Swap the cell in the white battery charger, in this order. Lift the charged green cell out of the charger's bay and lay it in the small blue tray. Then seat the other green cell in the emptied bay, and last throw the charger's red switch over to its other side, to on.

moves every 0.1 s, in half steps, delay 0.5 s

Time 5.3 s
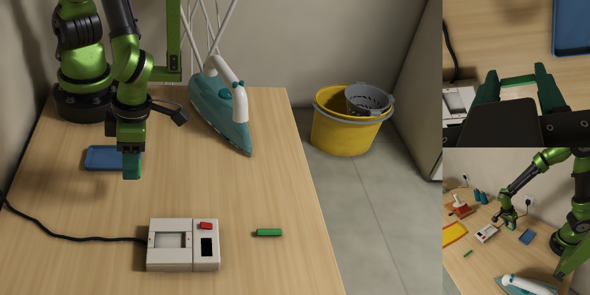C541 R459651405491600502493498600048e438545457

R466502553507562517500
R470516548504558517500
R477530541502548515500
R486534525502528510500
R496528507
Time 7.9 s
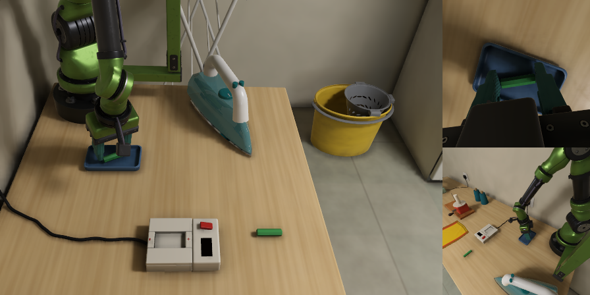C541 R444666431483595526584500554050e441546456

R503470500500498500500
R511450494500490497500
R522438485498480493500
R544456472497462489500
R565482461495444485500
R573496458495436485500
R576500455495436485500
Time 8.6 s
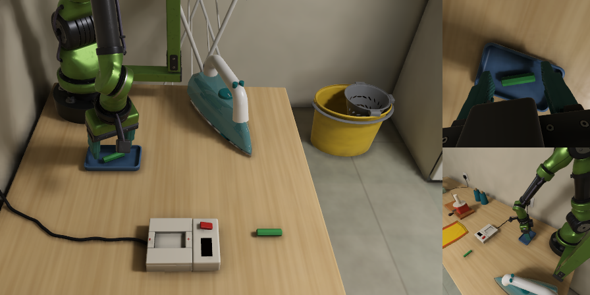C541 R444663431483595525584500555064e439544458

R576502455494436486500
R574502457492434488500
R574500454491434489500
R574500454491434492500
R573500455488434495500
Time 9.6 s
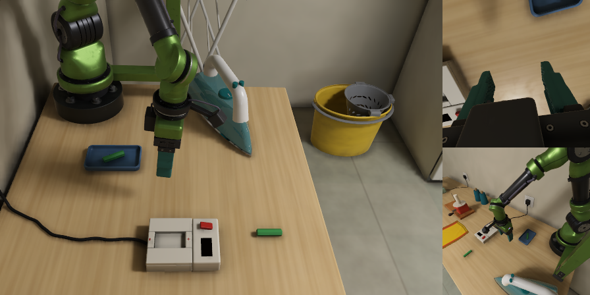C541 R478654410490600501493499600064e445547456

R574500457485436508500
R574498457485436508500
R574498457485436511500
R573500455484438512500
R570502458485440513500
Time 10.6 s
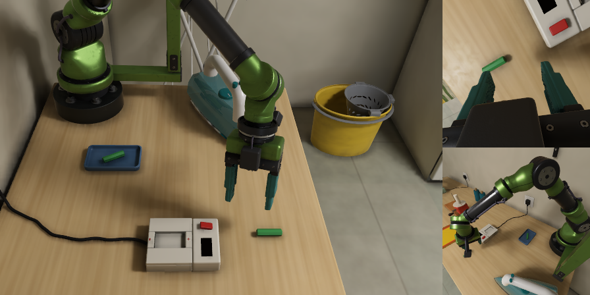C541 R519654385500595470403507523064e464564443

R500500500500500500500
hold
hold
R500510500
R500522500
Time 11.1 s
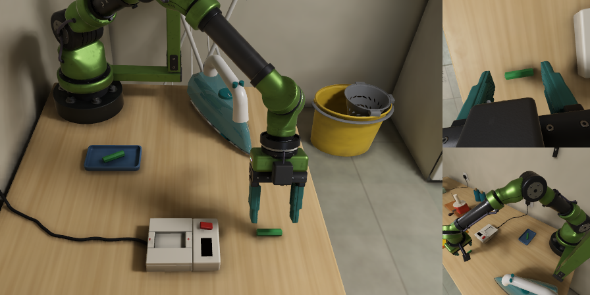C541 R529657379502593463400500494064e469571440

R499534499
R499538499
R500532497
R500524497
R501512499
R500504500500500500480
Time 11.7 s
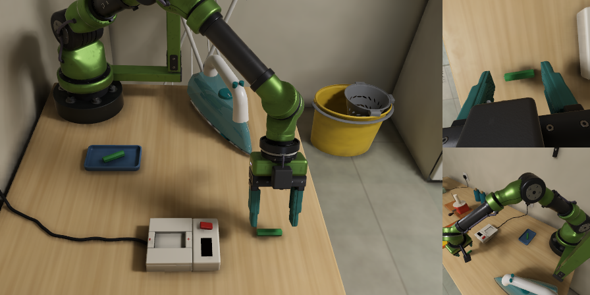C541 R529660379502593463400500494064e470572440

hold
R499500501
hold
hold
hold
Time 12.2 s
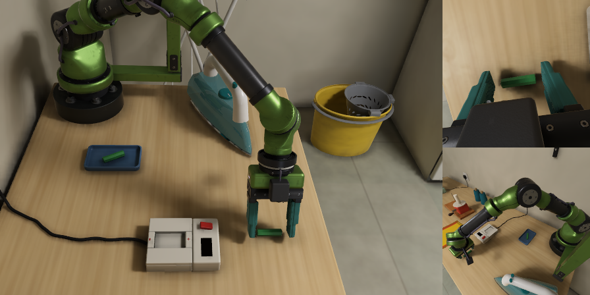C541 R529667378502593463400500494064e472576439

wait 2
R500488500
R499472501
R489450498
R473438494e465460503
R444454487
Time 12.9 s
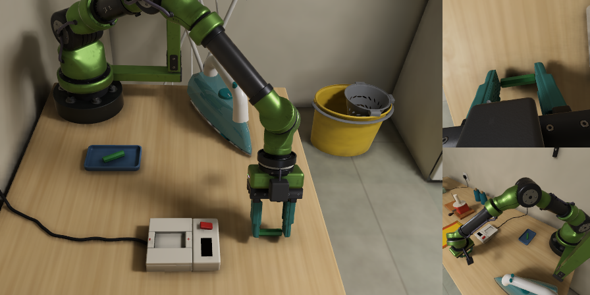C541 R529667379502593463400500494048e472575439

R417480482
R404494478
R401498478
R403500479501500501500
R405500479
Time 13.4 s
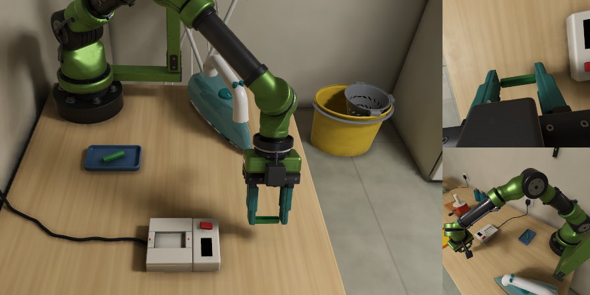C541 R524656378503593463400501494048e467569440

R408502479501502501500
R418504483
R444506487
R468510493
R486508498
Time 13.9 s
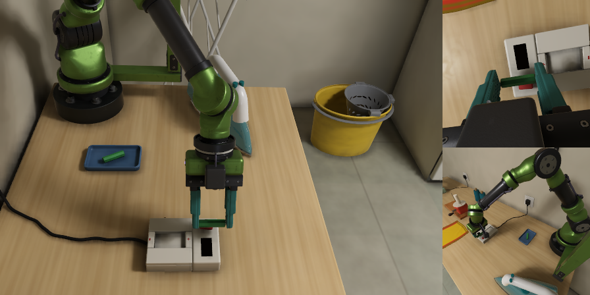C541 R498654372503593463400500494048e452559440

hold
hold
hold
R500512500
R500522500501500499500
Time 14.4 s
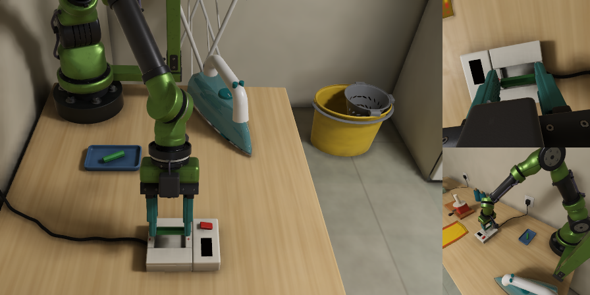C541 R482656369502593464400500495048e444555439

R500526500
R500522500
R500514500
hold
hold
R500500500500500500511
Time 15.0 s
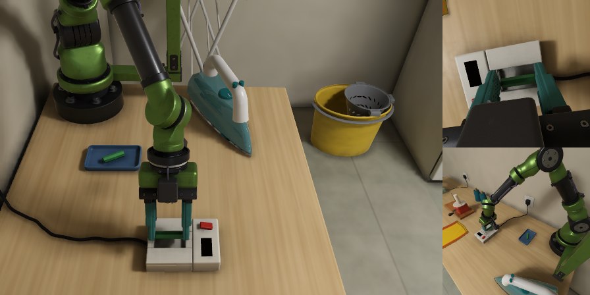C541 R482659369502593464400500495048e444556438

hold
hold
hold
hold
hold
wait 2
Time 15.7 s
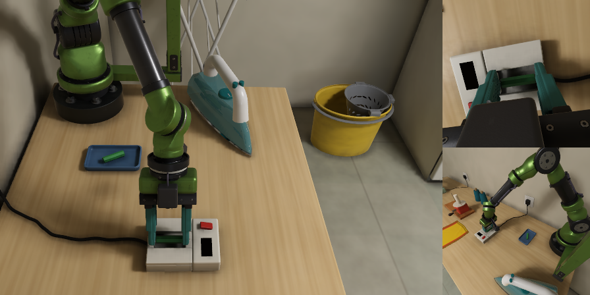C541 R482662369502593464400500495048e445557437

R500492500
R503482503500500500460
R518476510500500500460
R534476520501500501460
R545484525501500501460
R549496526500500500460
R538502521
R523502513
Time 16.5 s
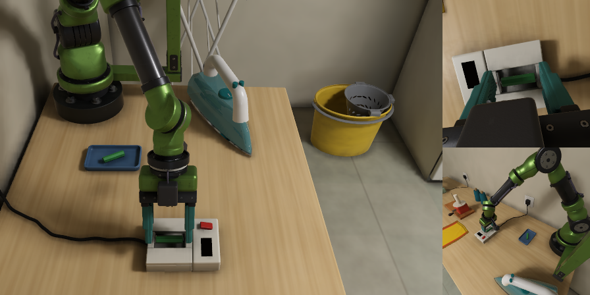C541 R482660369502593464400500495059e445557437

R512500505
hold
R500500500
hold
R500502500
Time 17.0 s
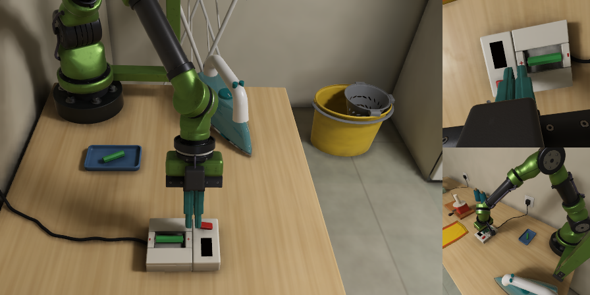C541 R493657375502593464400500495000e449556441

R500510500
R500518500
R500520500
R500518500
R500512500
hold
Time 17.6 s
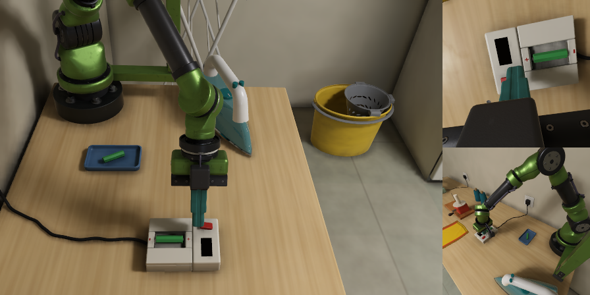C541 R494657376502593464400500495000e450557441

hold
hold
R501488501500498500540
R501472501500498500540
R496448504500500500540
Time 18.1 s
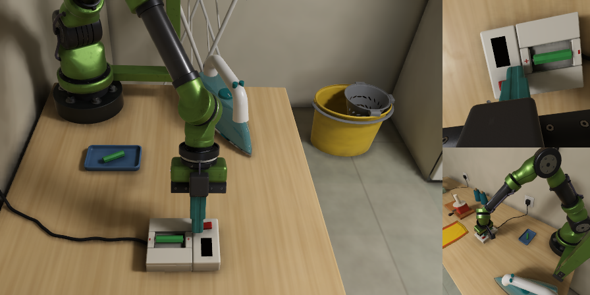C541 R494661375502593464400500495000e452558440

R491430510501502499540
R487422518500500500540
R484426521500500500540
R487446518501500501540
R492466512501500501540
R496484504500500500532
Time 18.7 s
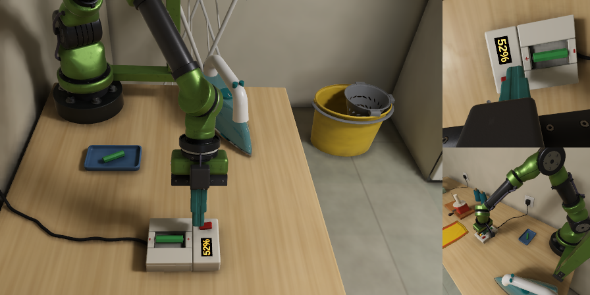C541 R494655376502593464400500494004e449555442

hold
hold
hold
hold
hold
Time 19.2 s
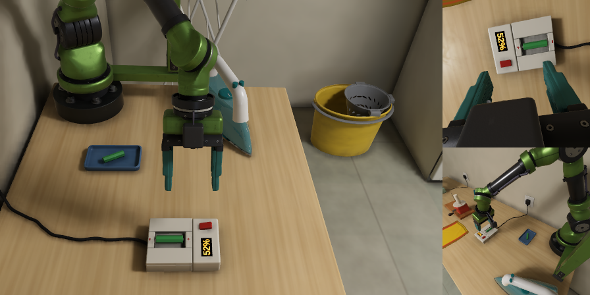C541 R491638381502594465400500494076e442548451

hold
hold
hold
hold
hold
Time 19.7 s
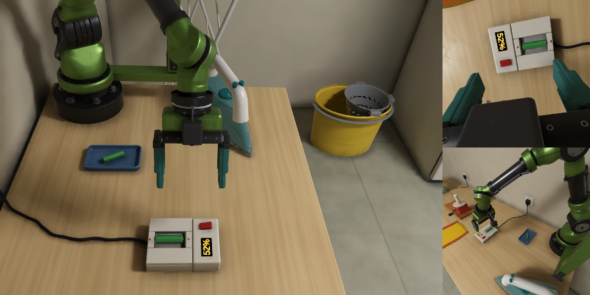C541 R490638381502594465400500494094e442548451

hold
hold
hold
hold
hold
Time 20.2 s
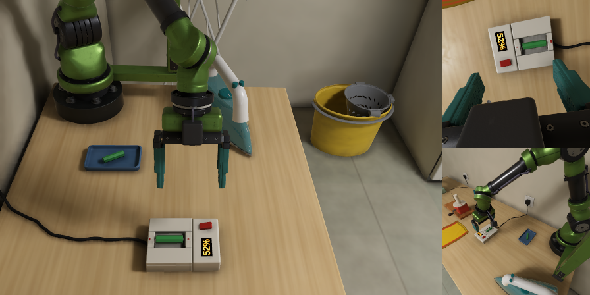C541 R490638381502594465400500494094e442548451

done
